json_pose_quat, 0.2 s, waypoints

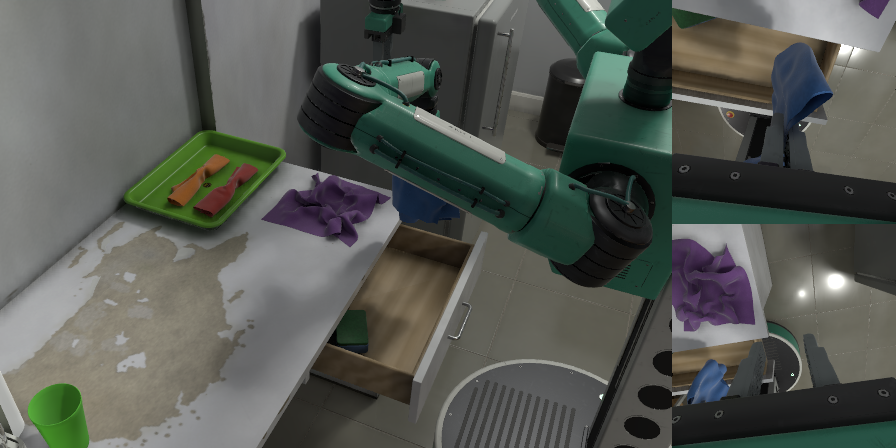R 586 -271 1041, -1 0 -100, -1 -100 0, 40. L 409 -49 926, -14 0 -99, -1 -100 0, 3. Base. Camera 124 1059 1692, 31 -72 -62, -92 -40 1
{"right": {"position": [0.586, -0.271, 1.041], "rotation": [0.002, 1.000, -0.005, -0.006], "gripper": 0.040}, "left": {"position": [0.409, -0.049, 0.926], "rotation": [0.002, -0.997, 0.003, 0.073], "gripper": 0.003}, "base": [0.000, 0.000, 0.000]}

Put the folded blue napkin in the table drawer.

{"right": {"position": [0.586, -0.270, 1.041]}, "left": {"position": [0.401, -0.072, 0.903], "rotation": [-0.002, -0.998, 0.003, 0.064], "gripper": 0.004}}
